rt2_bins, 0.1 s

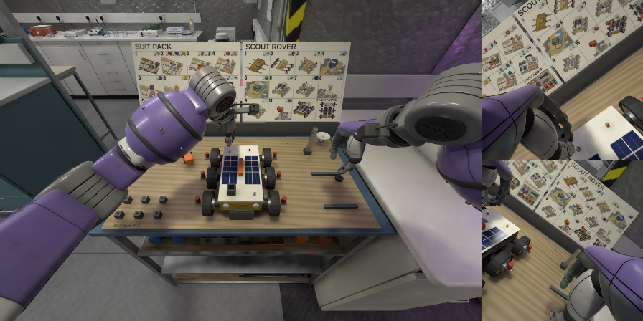R 457 -230 1030, 0 0 -100, 100 2 0, 19, tips 15 24 124, 16 71 125, 7 44 74, -10 40 66. L 602 38 986, 1 1 -100, -100 3 -1, 17, tips 16 -30 124, 24 -61 126, 6 -62 125, -10 -43 56. Base. Head 0 45. Camera 165 0 1323, 71 0 -70, 0 -100 0

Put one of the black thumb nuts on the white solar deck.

0 128 128 128 128 128 128 205 128 128 128 128 128 128 128 128 128 128 128 128 127 128 122 128 128 128 250 128 128 128 128 128 128 128 128 128 128 128 128 128 128 128 128 128
